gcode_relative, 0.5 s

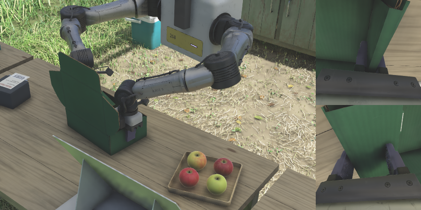R 558 -29 881, -1 14 -99, -3 99 14, 64. L 551 191 843, 1 1 -100, -4 100 1, 9. Base. Camera 1420 1267 1846, -58 -62 -54, -74 68 1

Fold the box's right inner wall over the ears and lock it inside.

T1 G91 G1 X-0.2 Y-0.7 Z-17.5 A-6.1 B-0.2 C0.0 S56.7
T2 G91 G1 X0.0 Y0.0 Z0.0 A0.0 B0.0 C0.0 S6.3
